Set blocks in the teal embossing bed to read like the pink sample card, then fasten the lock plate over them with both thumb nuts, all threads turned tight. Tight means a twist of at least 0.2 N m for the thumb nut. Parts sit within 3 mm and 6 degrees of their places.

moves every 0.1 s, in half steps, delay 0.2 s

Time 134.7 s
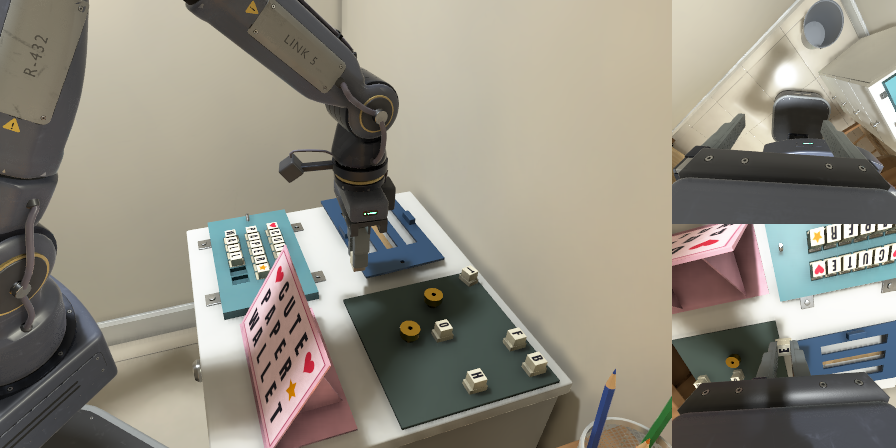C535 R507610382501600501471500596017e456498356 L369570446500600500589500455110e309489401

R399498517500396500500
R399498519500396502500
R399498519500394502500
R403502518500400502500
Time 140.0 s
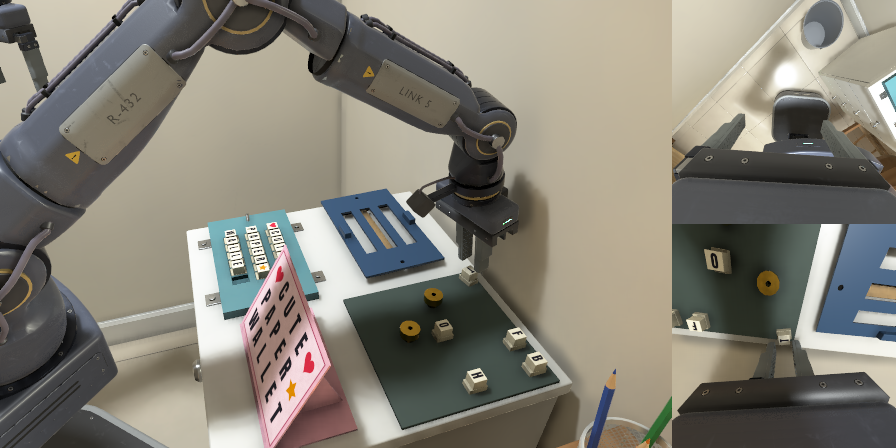C535 R553617387515598509449500586023e478520364 L369570446500600500589500455110e309489400

R498498500
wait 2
R496508499
R496520499
R496524499500500502500
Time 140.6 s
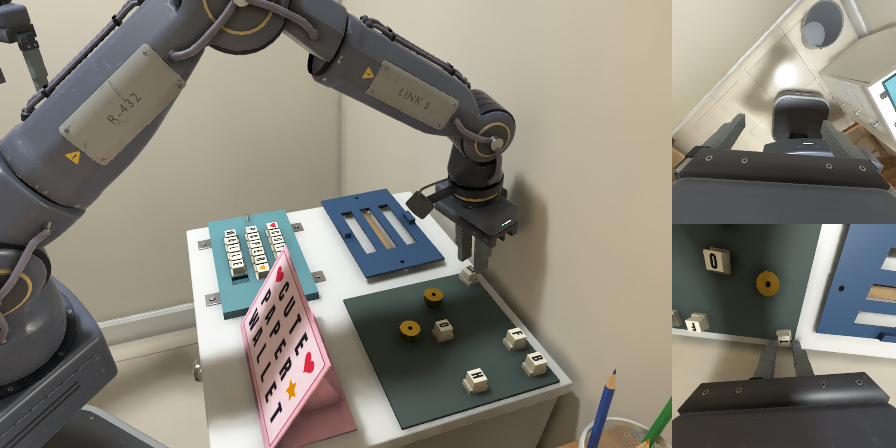C535 R553617387516598509449501586023e478520364 L369570446500600500589500455110e309489400

R498520500500500502490
R498510500
hold
R498498498
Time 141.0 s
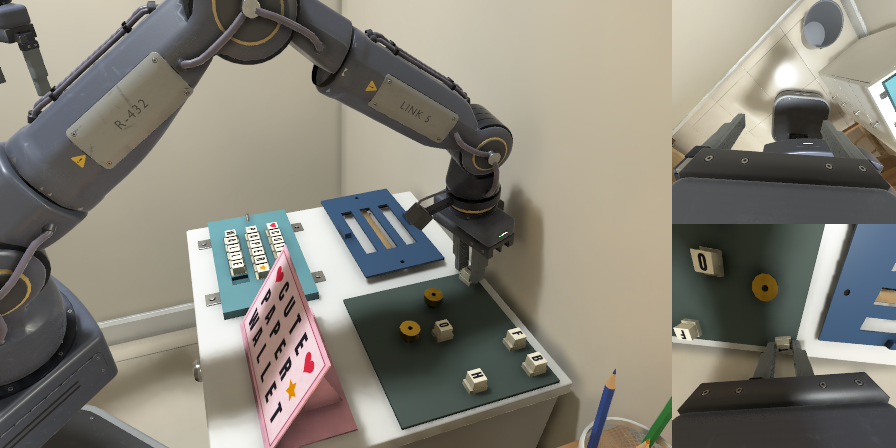C535 R553622387514599508449500586023e480522365 L369570446500600500589500455110e309489400

hold
hold
R498496500
R498480500
R492458498500496498500
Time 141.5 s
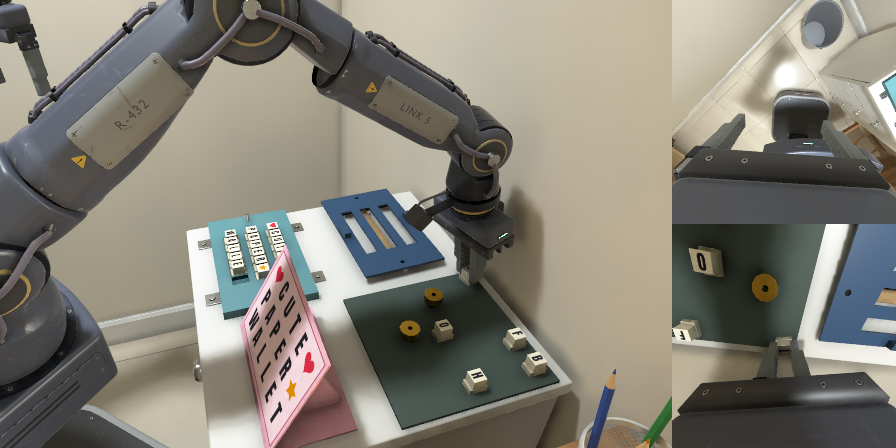C535 R553622387514599509449500586017e480522365 L369570446500600500589500455110e309489400

R460440498500482498500
R421438499500468500500
R390460499500454500500
R372484498500444502500
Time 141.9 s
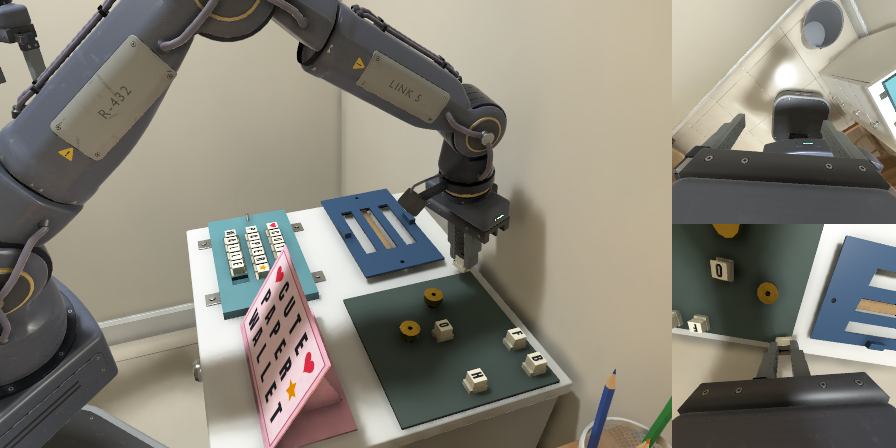C535 R547613387515598510441501581017e476516362 L369570446500600500589500455110e309489400

R362496498500440502500
R362498498500440502500
R360498499500440502500
R360498497500438502500
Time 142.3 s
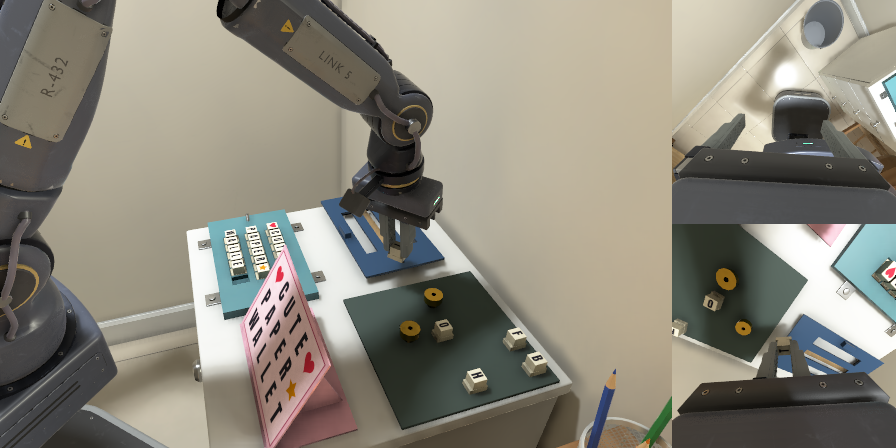C535 R521610387510598515415501552017e464502352 L369570446500600500589500455110e309489401

R360498495500440500500
R364498496500442500500
R362498498500440502500
R368502497500442502500
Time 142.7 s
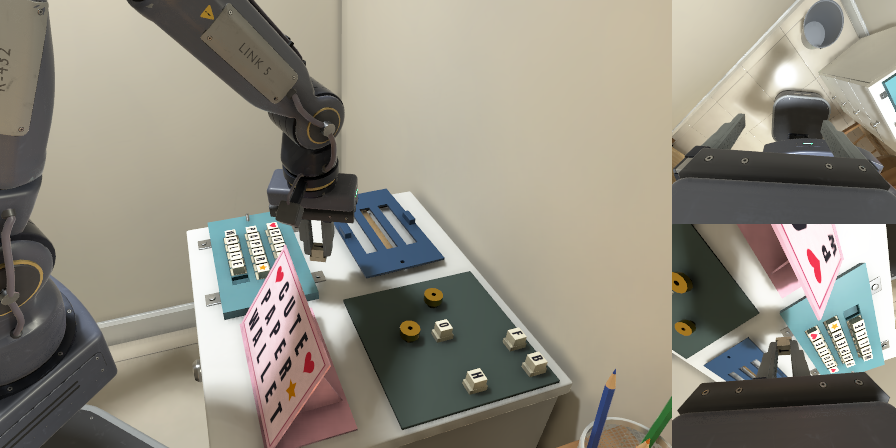C535 R492610386503598517401501511017e454494341 L369570446500600500589500455110e309489401

R399514497500456502500
R433528497500470502500
R465528499
R488516500502496500500
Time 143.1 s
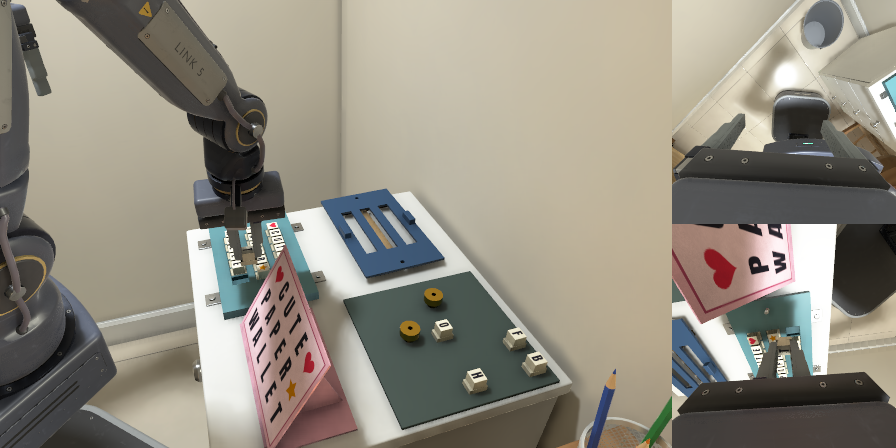C535 R467612386496599516403500474017e449491334 L369570446500600500589500455110e309489401

R498506500
R498502498500500500500
hold
hold
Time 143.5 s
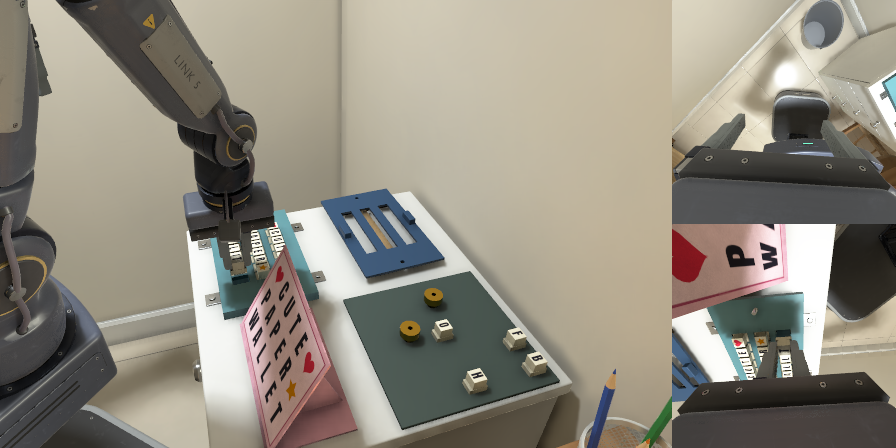C535 R465616386495598517405500470017e450492337 L369570446500600500589500455110e309489401

R500506498
R500512498
R500518500
R500518500
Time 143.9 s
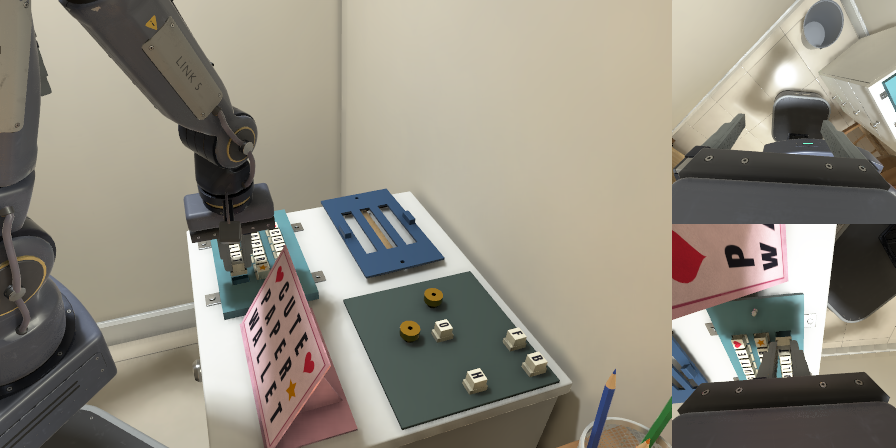C535 R465617386495598516405500470017e451492338 L369570446500600500589500455110e309489401

R500516500
R498512498
R498510498
R498510500
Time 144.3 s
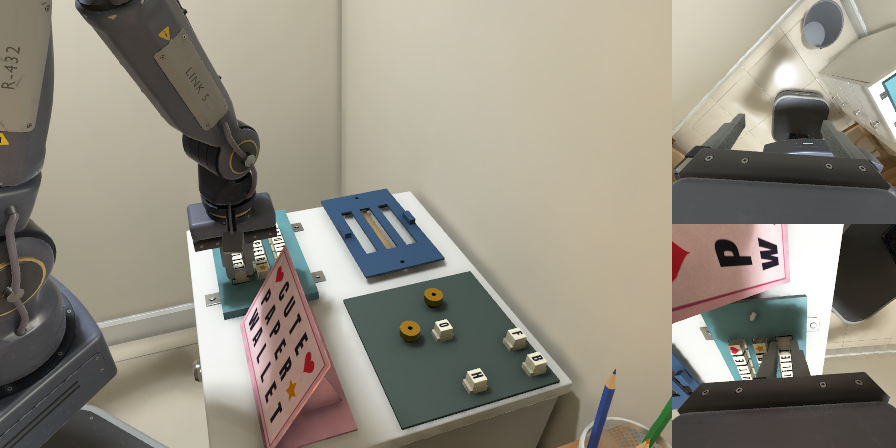C535 R465620386495599516405500470017e453494342 L369570446500600500589500455110e309489401

R498510500
R500502500
hold
hold
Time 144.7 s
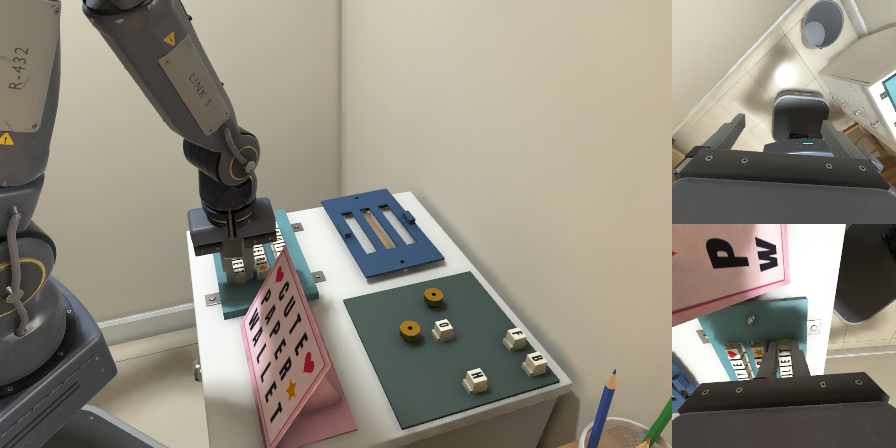C535 R465622386495599516405500470017e454495343 L369570446500600500589500455110e309489401

R498498500500500500510
R498498500500500500506
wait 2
R500488498
R500470498
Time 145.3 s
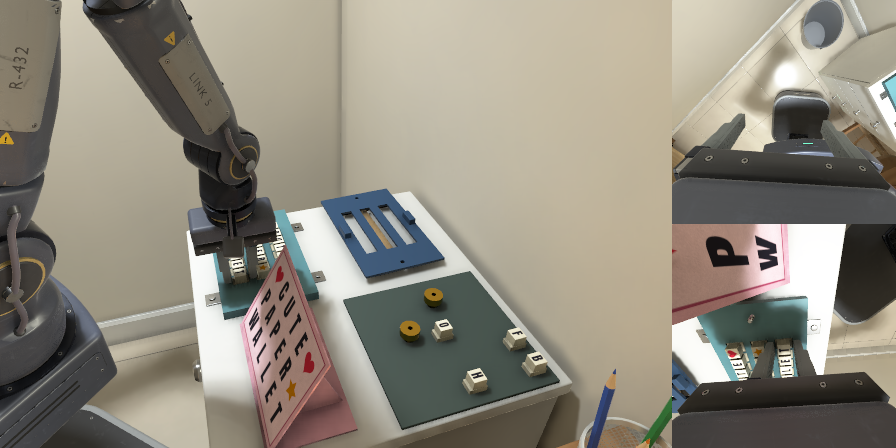C535 R465622386495599516405500470027e454495343 L369570446500600500589500455110e309489401

R515454509500484498500
R538442526494454497500
R565450545491426494519
R582474559491406494500e534522554
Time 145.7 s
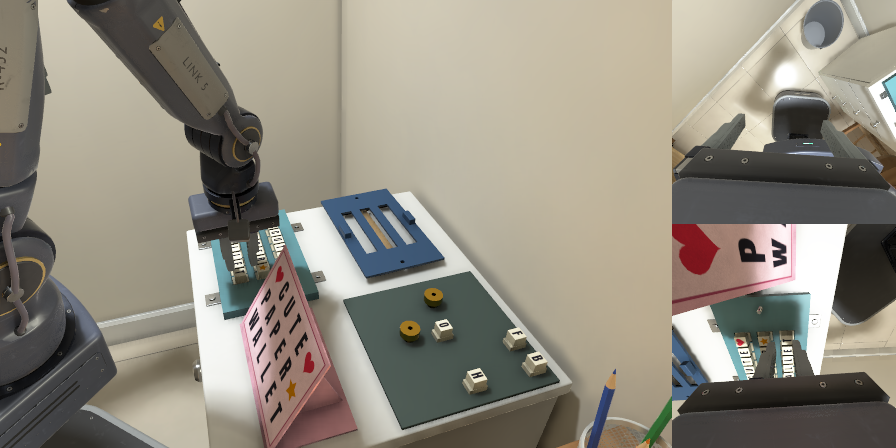C535 R467615387494599516407500462023e452493339 L369570446500600500589500455110e309489401

R588496562493398493500
R591500565496394491500
R593500565496392489500
R593500565498392487500
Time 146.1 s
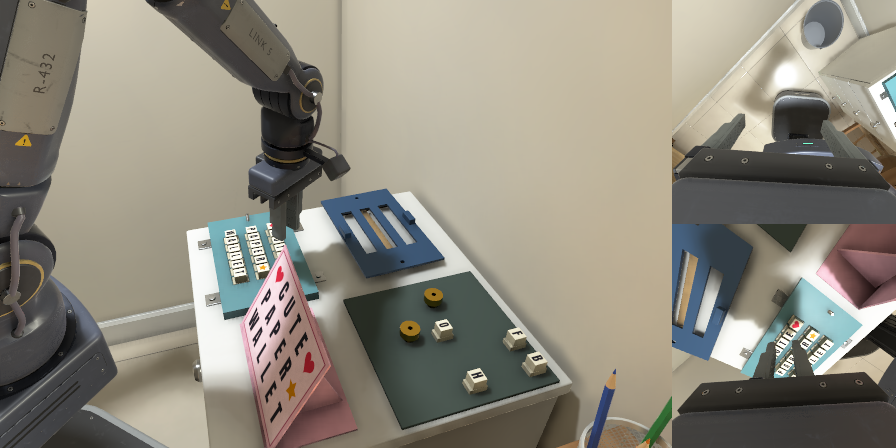C535 R482610398492600506444500417023e458497347 L369570446500600500589500455110e309489401

R579506556502406490500
R556516539502434492500
R532520523501462494500
R514516511503482496500
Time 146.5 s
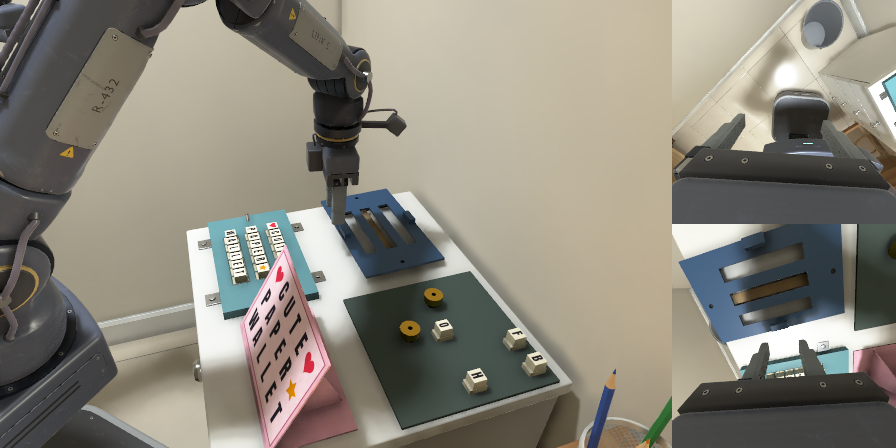C535 R503611412498600499522500402042e468507357 L369570446500600500589500455110e309489400

R502510500
R498504498
R498500500
hold
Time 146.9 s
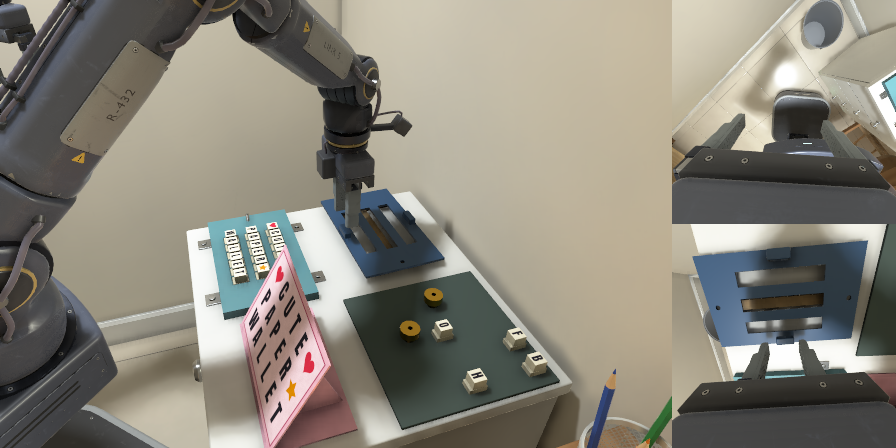C535 R506615414500600500534500406042e472511360 L369570446500600500589500455110e309489400

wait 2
R498508498500502500500
R498520498
R498526498498502500500
R498526498
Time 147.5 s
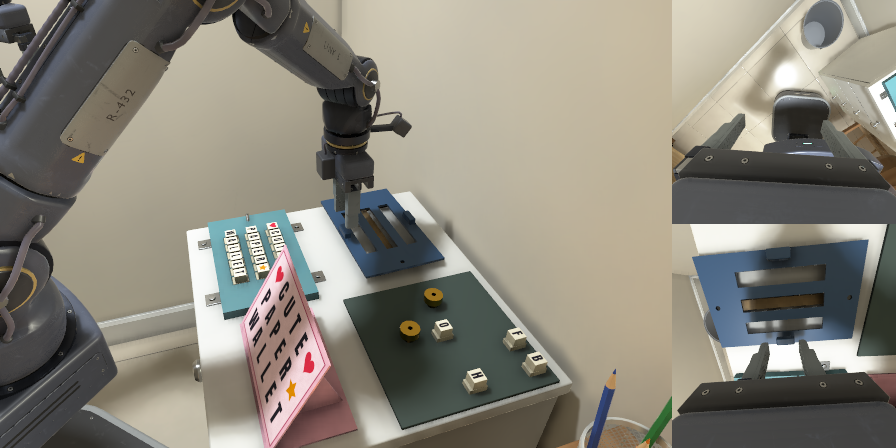C535 R506615414500600500533500406042e472511360 L369570446500600500589500455110e309489400

R498522498
R498516498
R498510498
hold
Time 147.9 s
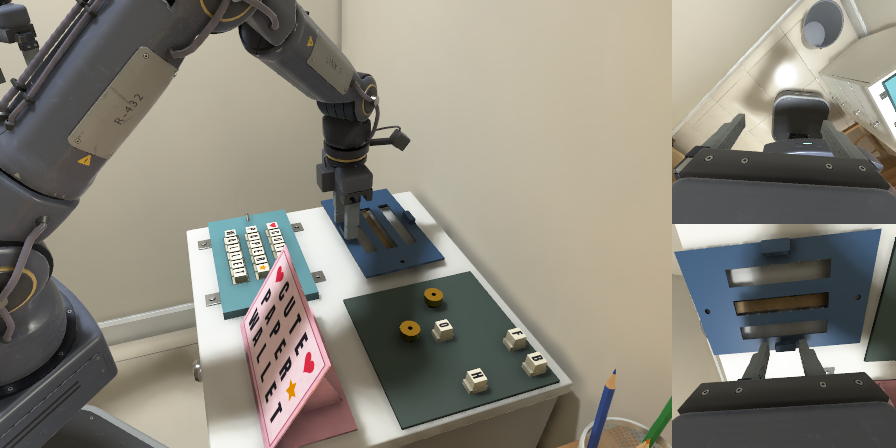C535 R505621414500600499533500405042e473513362 L369570446500600500589500455110e309489400

hold
R500498500502500500473
hold
hold
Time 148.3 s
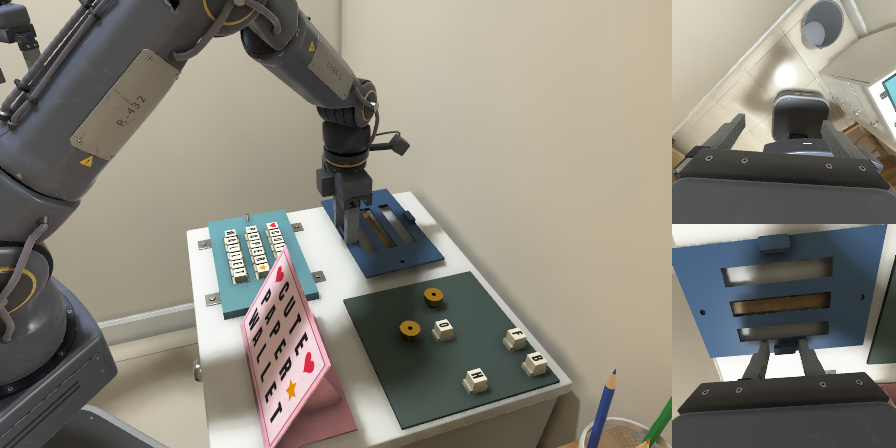C535 R505623414500600499533499405042e474514363 L369570446500600500589500455110e309489400

hold
hold
hold
R498494500
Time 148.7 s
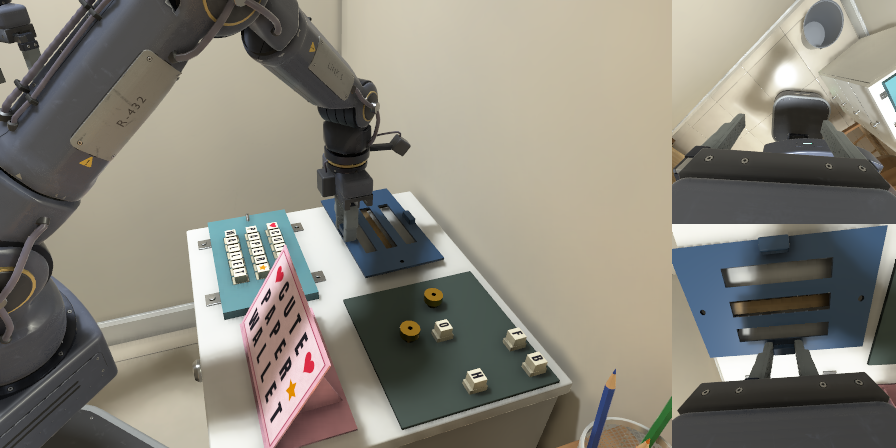C535 R506623414500600500533500405030e474514363 L369570446500600500589500455110e309489400

R498480498
R496464497
R487452495
R469450490498502498500
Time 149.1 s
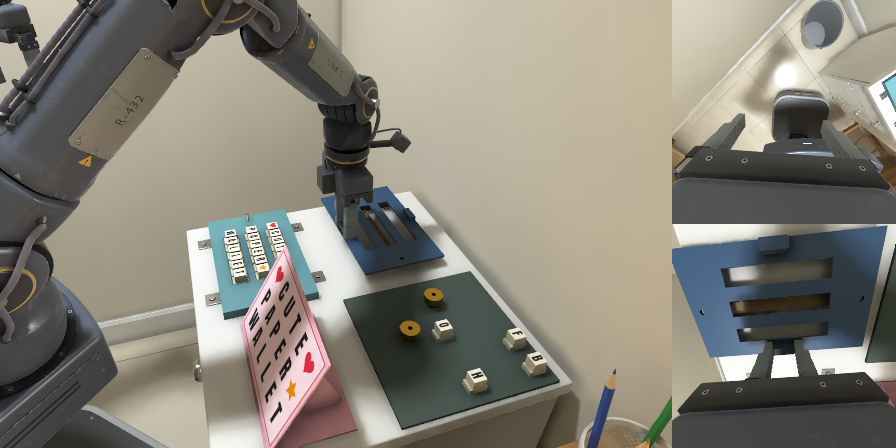C535 R506620414499600500532500405029e473513362 L369570446500600500589500455110e309489400

R441464478
R416482470
R401494465
R399496464500502500500
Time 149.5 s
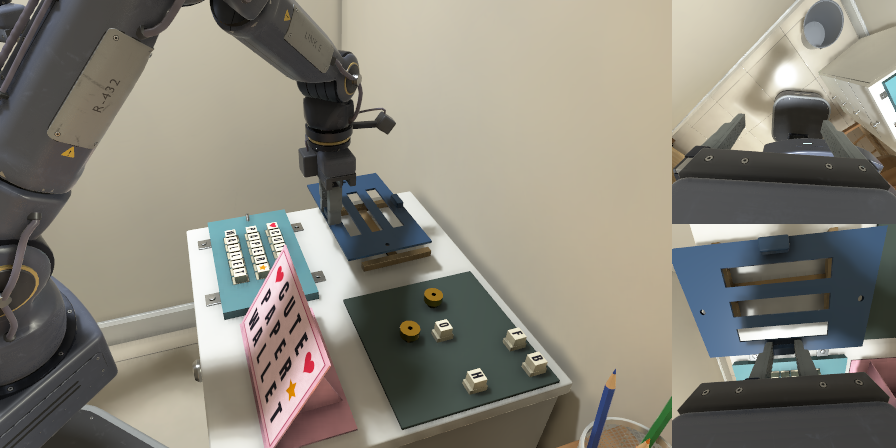C535 R497612411500600499532499405029e468507357 L369570446500600500589500455110e309489400

R399498462
R401498463
R399498464500502502500
R403500465
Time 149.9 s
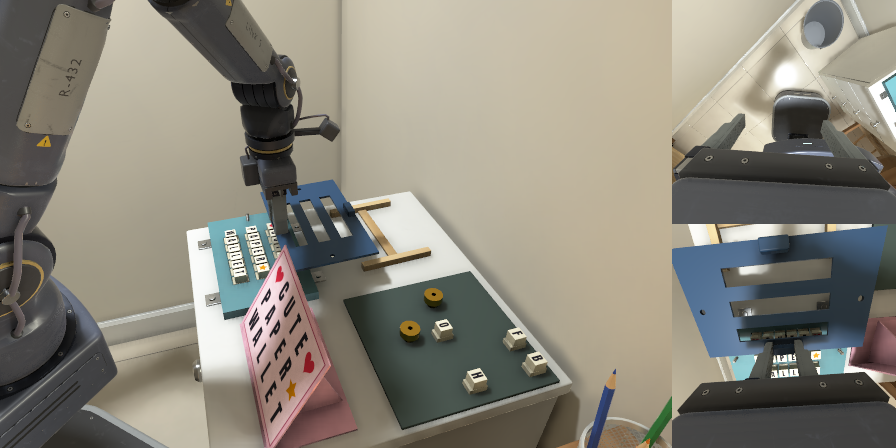C535 R476612404501600500531499405029e460499351 L369570446500600500589500455110e309489400

R424506471
R445514479
R471516490
R489514496
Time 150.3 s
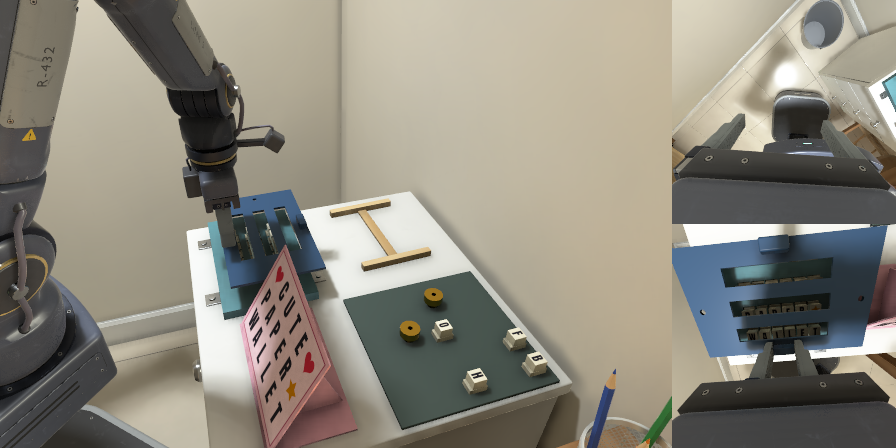C535 R458613397500600500530500405029e454495347 L369570446500600500589500455110e309489401

R498508498
R500504498
hold
R500500500
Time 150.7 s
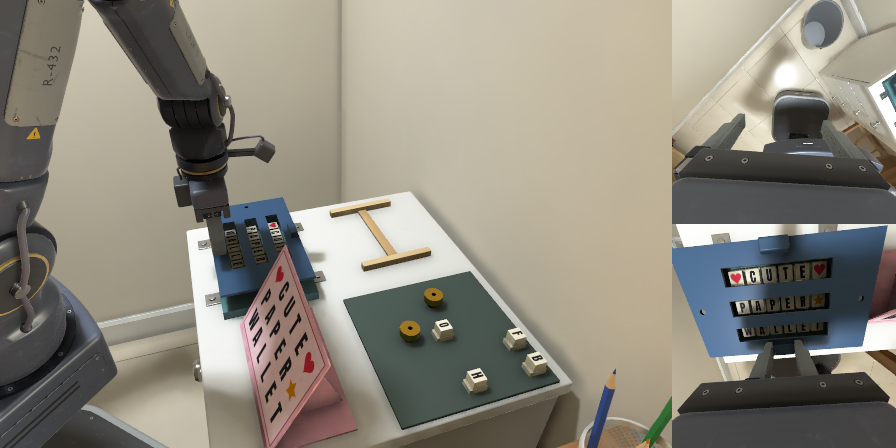C535 R455616396500600499530499405029e454495349 L369570446500600500589500455110e309489401

R500500500
hold
hold
R498500498
R498502498502500498500
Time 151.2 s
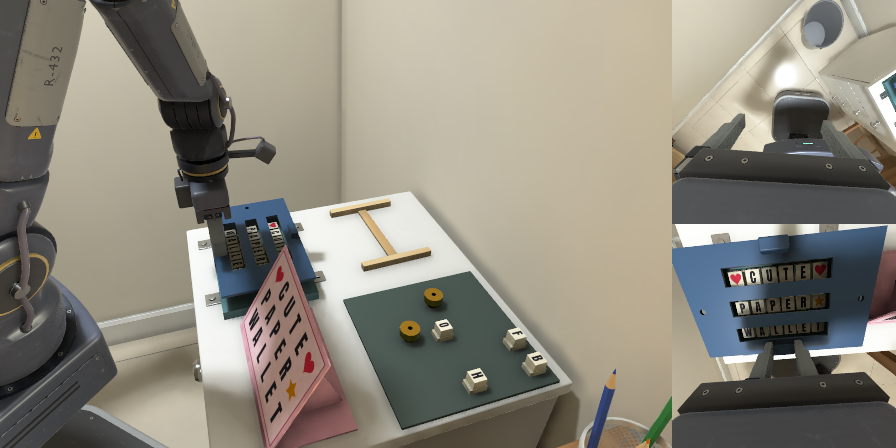C535 R456616396500600499530499405029e454495349 L369570446500600500589500455110e309489400

R498504498
R498506498
R500506500
R500506500
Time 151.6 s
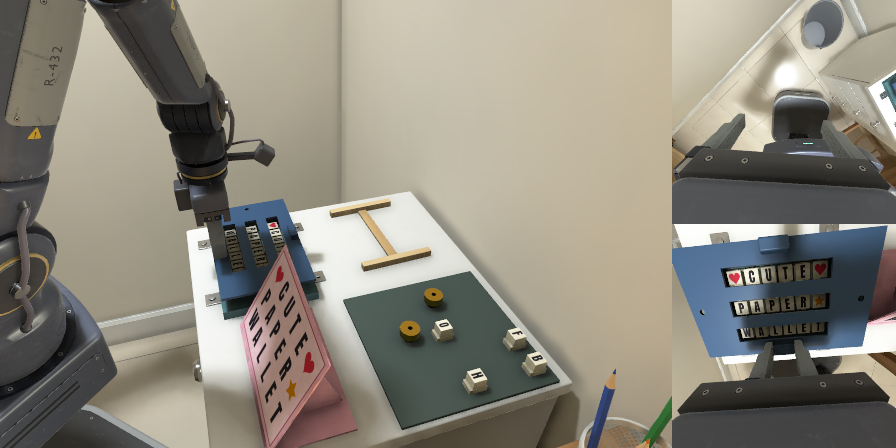C535 R455617396500600500530500405029e454496349 L369570446500600500589500455110e309489400

R500506500
R498506498
R498506498e496500511
R500506498
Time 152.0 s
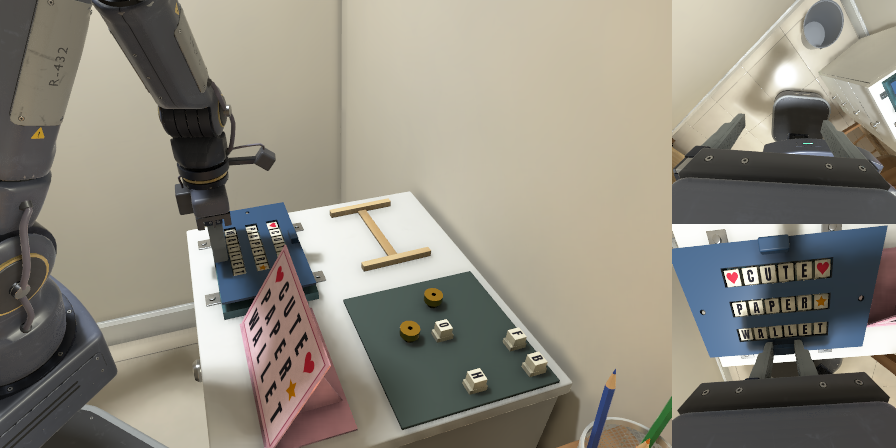C535 R456619396500600500530500405029e455496351 L369570446500600500589500455110e309489400

R500506500
R500506500
R498506500
R498506498
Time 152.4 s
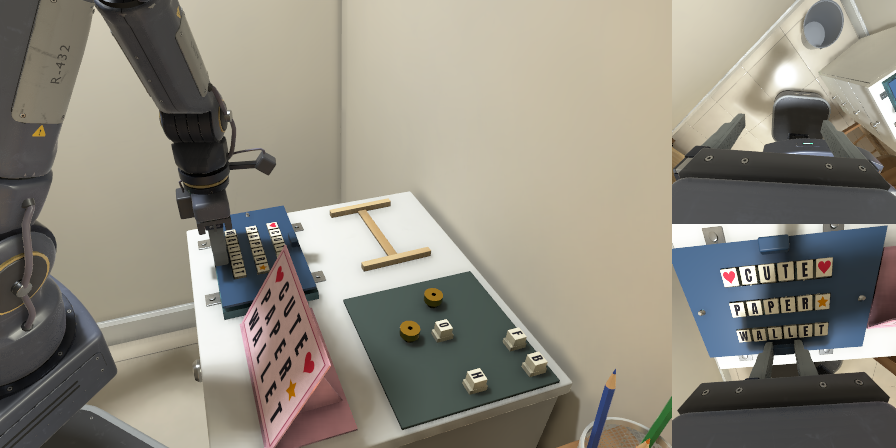C535 R456621396500600500530500405029e455496353 L369570446500600500589500455110e309489401

R500504498
R500502498
hold
hold
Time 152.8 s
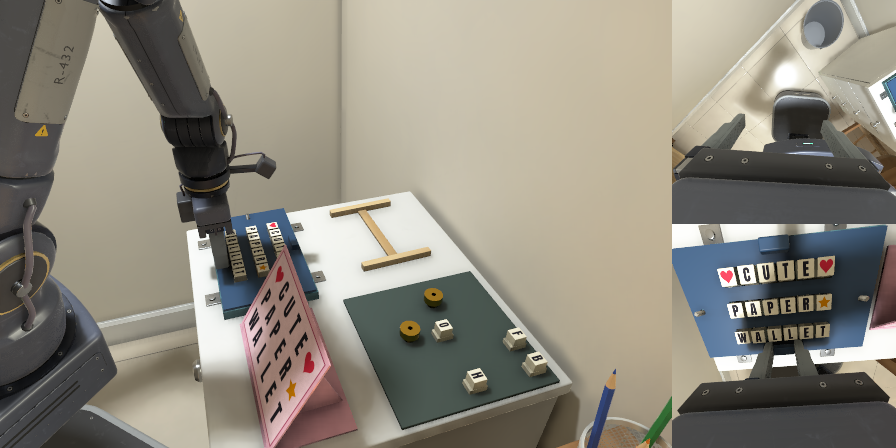C535 R456622396500600500530500405029e455497355 L369570446500600500589500455110e309489401

R498500500500500500510
R498500500500500500507
hold
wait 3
R500490498
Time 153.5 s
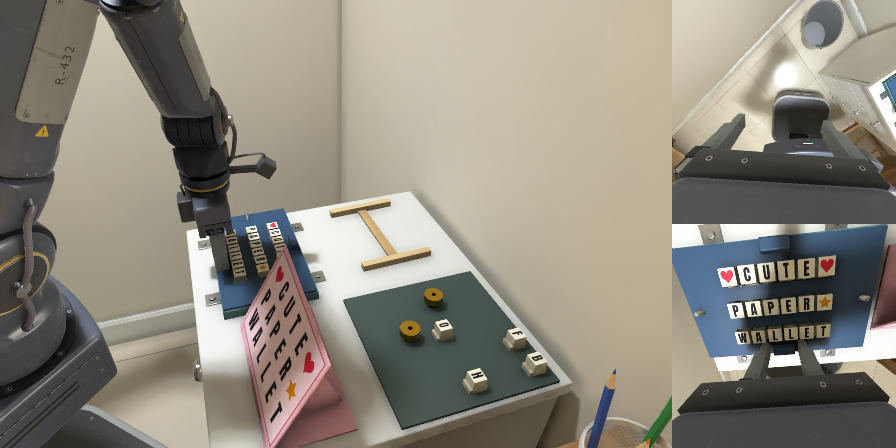C535 R455622396500600500530500405036e455497355 L369570446500600500589500455110e309489401

R500472498
R518454491500504500500
R548440483500510500500
R581448473500514500500
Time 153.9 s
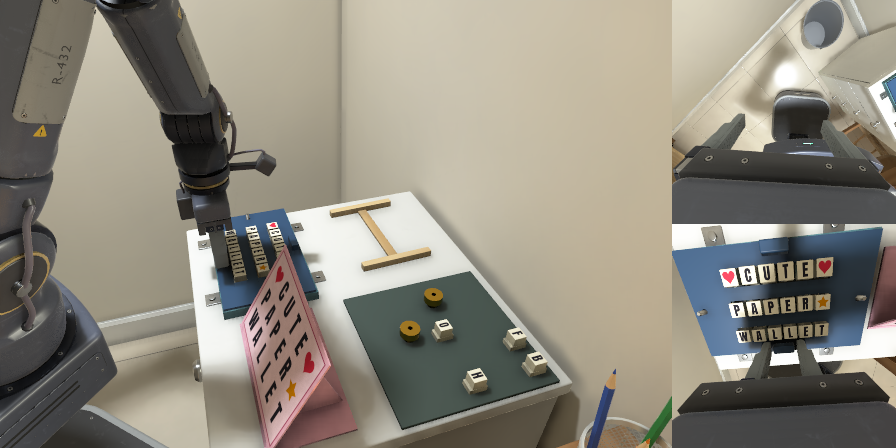C535 R456620396500600500530500405036e455496352 L369570446500600500589500455110e309489401

R605472463500520500500
R616494457500522500500
R619500454500522500500
R618500447498524500500
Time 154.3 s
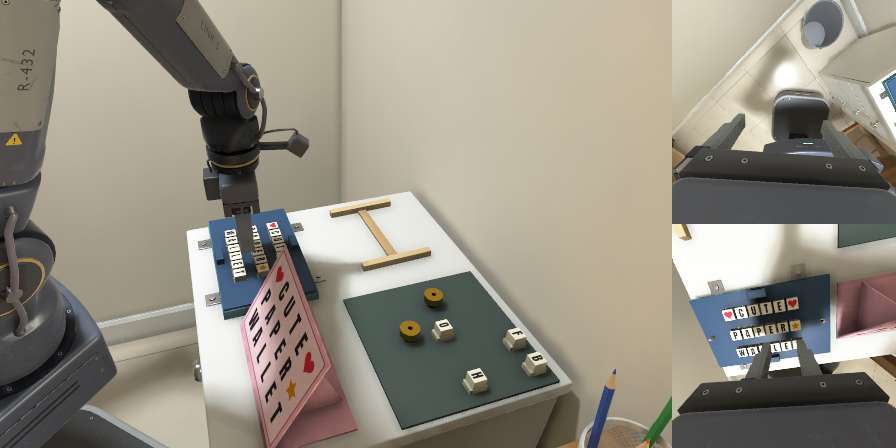C535 R468611392500600500522500403036e454494341 L369570446500600500589500455110e309489401

R615498441498524498500
R608498435500522498500
R606498427500524498500
R603500422500524500500
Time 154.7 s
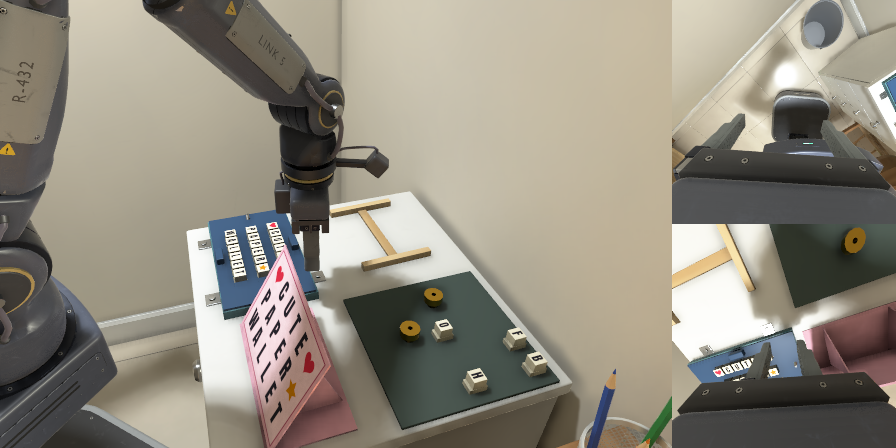C535 R496610381500600500503500400036e459497339 L369570446500600500589500455110e309489401

R599500421500522500500
R580508432500518498500
R553526455500512498500
R529532475500508500500
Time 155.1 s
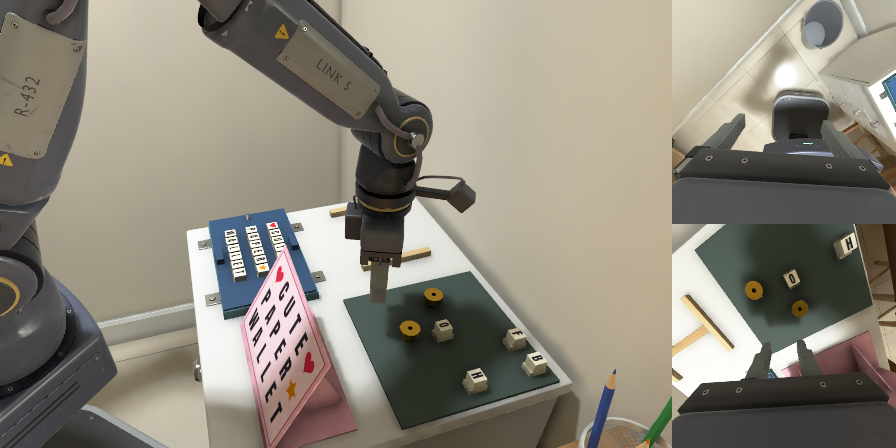C535 R518611365499600500486500401036e466501338 L369570446500600500589500455110e309489401

R510524492
R498510498
R496502499
hold
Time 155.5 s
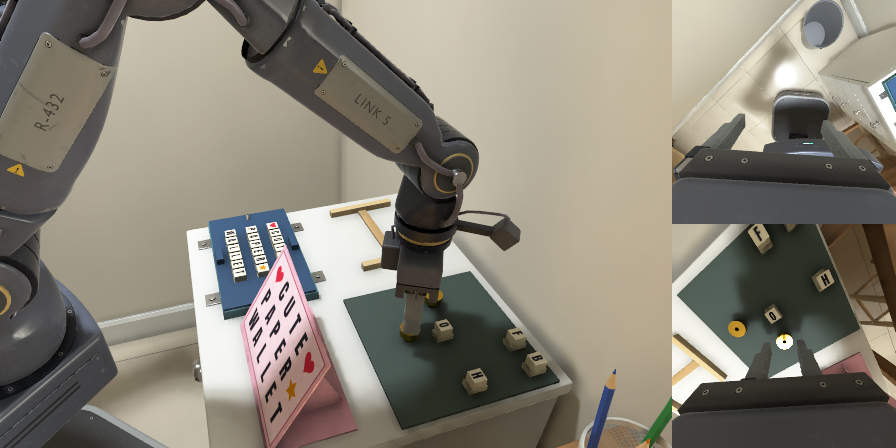C535 R526616358499600500480500402036e471506338 L369570446500600500589500455110e309489401

hold
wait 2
R498498502
hold
hold
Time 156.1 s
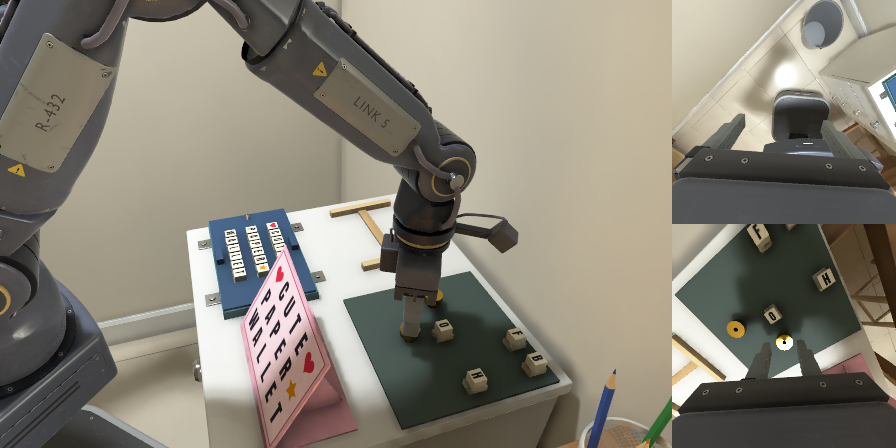C535 R526617358500600500480500402036e472506338 L369570446500600500589500455110e309489401

hold
R498510498498500498500
R496520497
R498524500
R498520498500498500484
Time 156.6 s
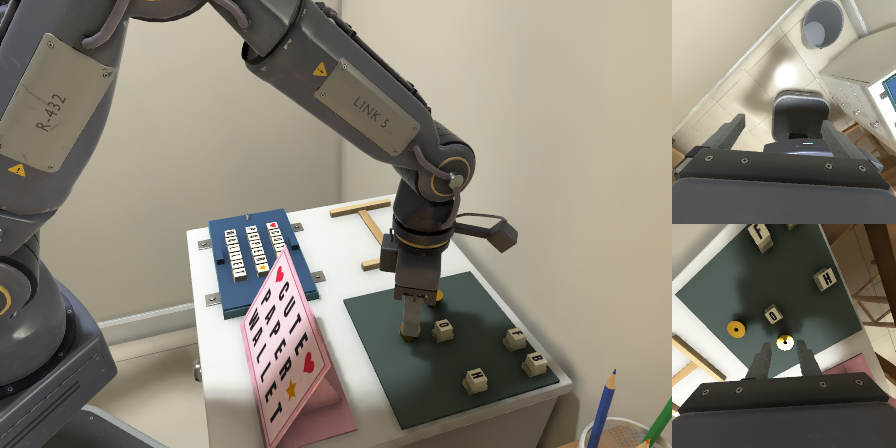C535 R526618358500600500480500402036e472506339 L369570446500600500589500455110e309489401

R500512498
hold
R498498500
hold
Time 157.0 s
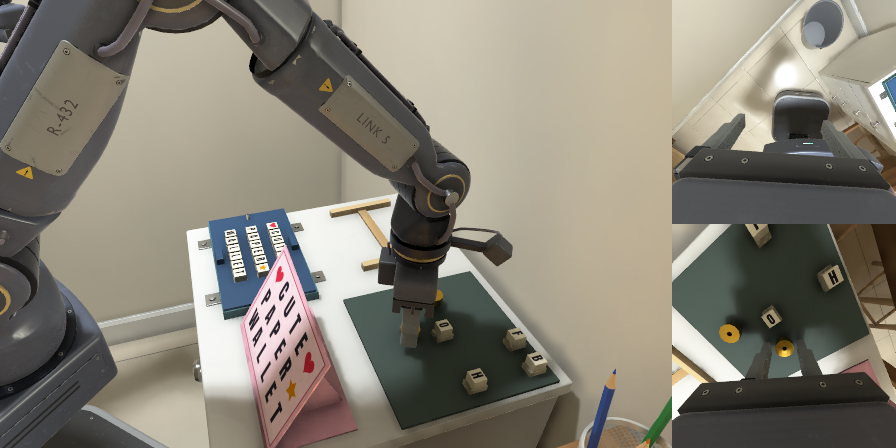C535 R526622358500600500481500402036e474508339 L369570446500600500589500455110e309489401

hold
R498494500
R498478500500500500493
R498456500500502500504
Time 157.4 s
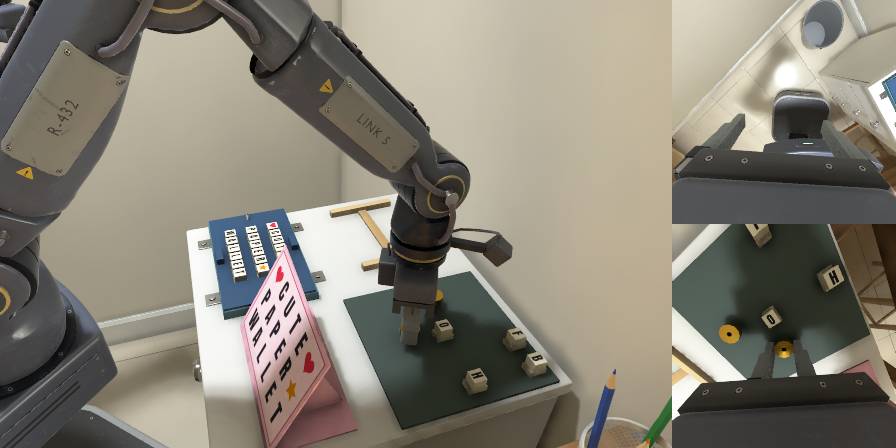C535 R526622358500600500481500402026e474508339 L369570446500600500589500455110e309489401

R495420505
R483400513500506500500
R453420544500518498500
R421460572500530500500
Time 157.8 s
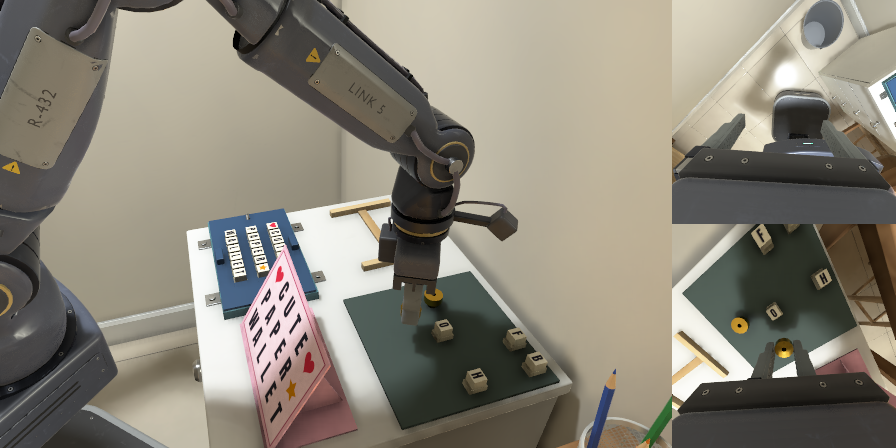C535 R526610359500600500480500402026e470504338 L369570446500600500589500455110e309489401

R403486589500536500500
R398494584500538500500
R388498564500542500500
R379500538500544502500
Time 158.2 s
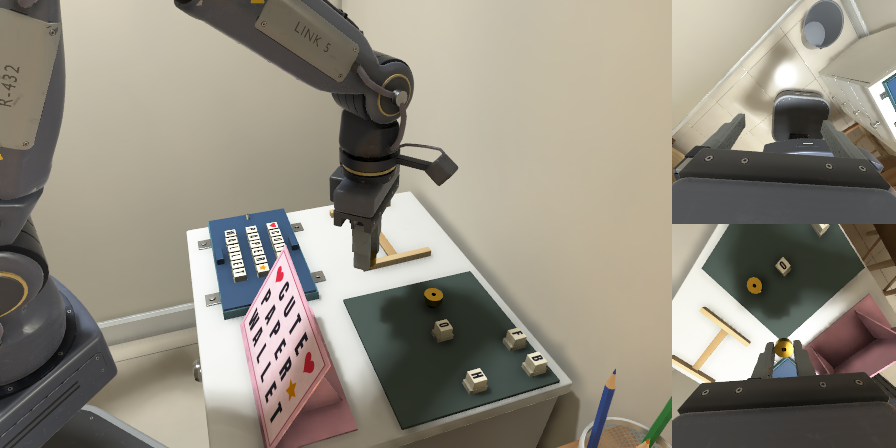C535 R509602374501600499459500409026e459497337 L369570446500600500589500455110e309489401

R378506501502542500500
R383518473502538500500
R422540473502526502500
R464558485500512502500
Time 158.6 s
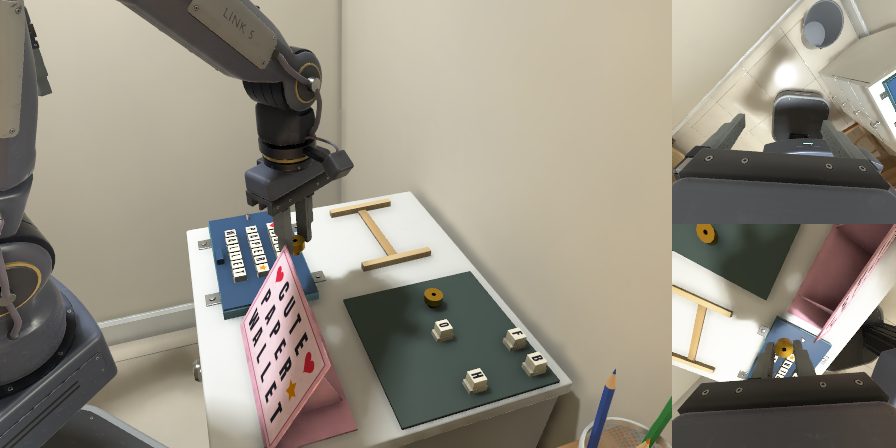C535 R484603380501600500433501425026e451493334 L369570446500600500589500455110e309489401

R491550496
R496524497
R498508498
hold
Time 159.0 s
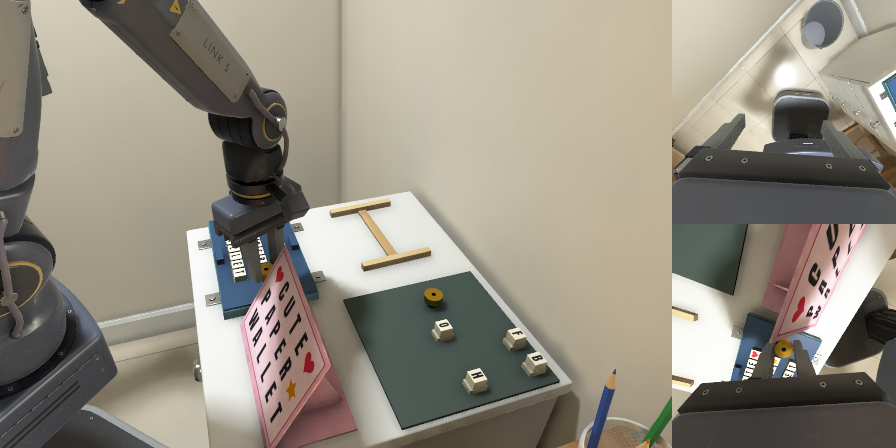C535 R477613377500600499427500431026e452493336 L369570446500600500589500455110e309489401

R500502500
hold
hold
hold
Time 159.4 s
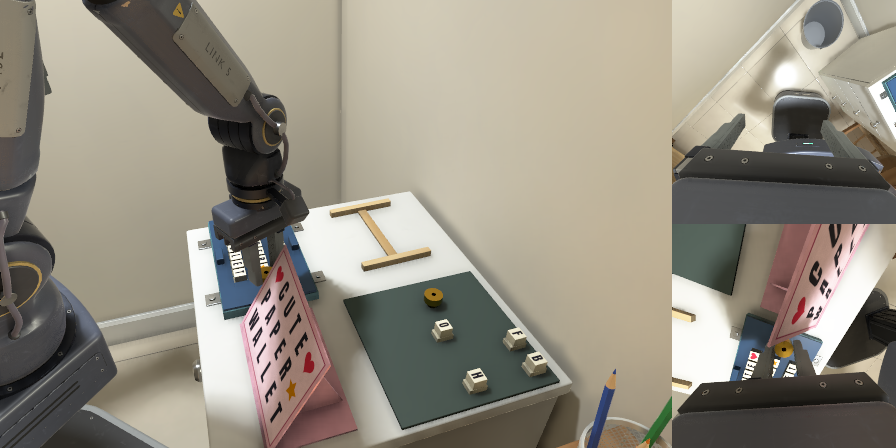C535 R477614377500600499427500431026e452493337 L369570446500600500589500455110e309489401

R498500498
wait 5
R500498498
hold
hold
hold
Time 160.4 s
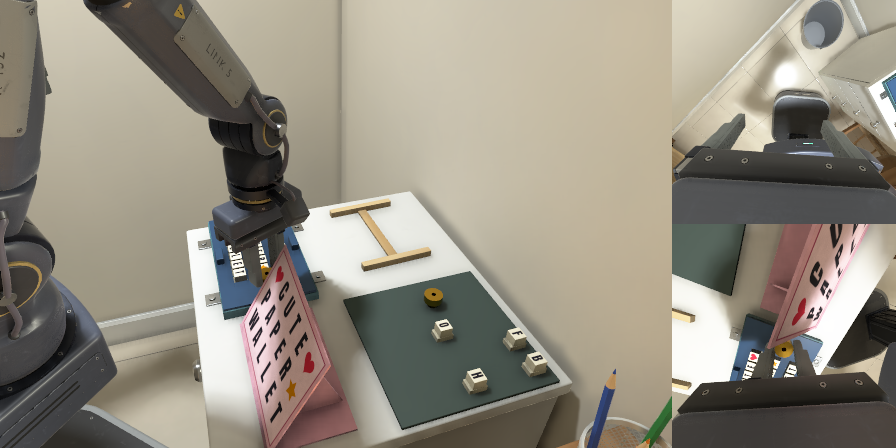C535 R477615377500600499427500431026e453493337 L369570446500600500589500455110e309489401

hold
R500500500
R500502500502500500500
R500506500
R498506500
R498506500
R498506500
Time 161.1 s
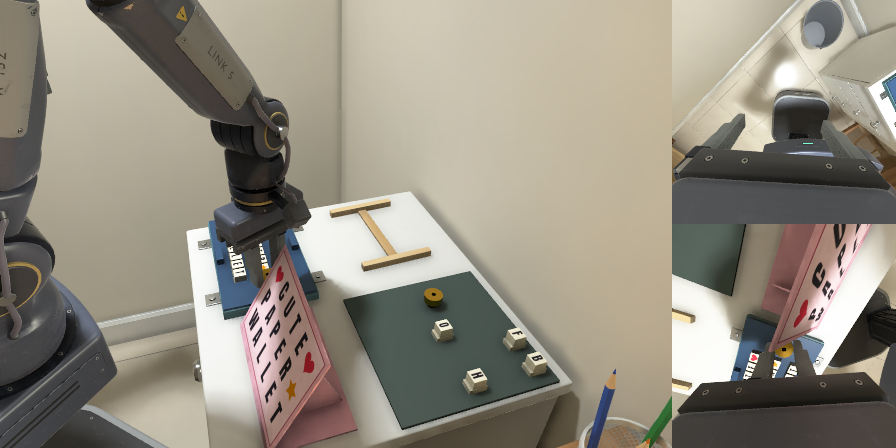C535 R477615377500600500427500431026e453494337 L369570446500600500589500455110e309489401

R498508498
R498508498
R498506500
R498504500
